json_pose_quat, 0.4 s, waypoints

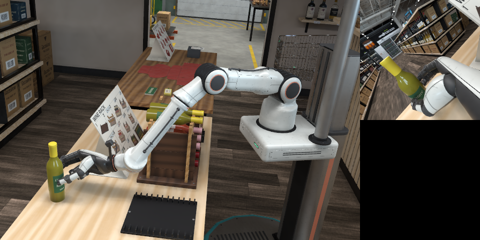R 962 120 101, 87 32 -37, 35 -94 0, 50, tips 20 30 176, 34 101 178, 8 101 177, -14 57 88, -30 57 79. Base. Camera 796 1380 897, -20 -89 -41, -98 19 6
{"arm": {"position": [0.962, 0.120, 0.101], "rotation": [0.099, -0.815, -0.146, -0.552], "gripper": 0.050, "thumb": [0.020, 0.030, 0.176], "index": [0.034, 0.101, 0.178], "middle": [0.008, 0.101, 0.177], "ring": [-0.014, 0.057, 0.088], "little": [-0.030, 0.057, 0.079]}, "base": [0.000, 0.000, 0.000]}

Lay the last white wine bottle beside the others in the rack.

{"arm": {"position": [0.946, 0.111, 0.159], "rotation": [0.125, -0.815, -0.049, -0.564], "gripper": 0.035, "thumb": [0.026, 0.070, 0.164], "index": [0.032, 0.079, 0.173], "middle": [0.008, 0.080, 0.170], "ring": [-0.014, 0.058, 0.083], "little": [-0.030, 0.058, 0.075]}}
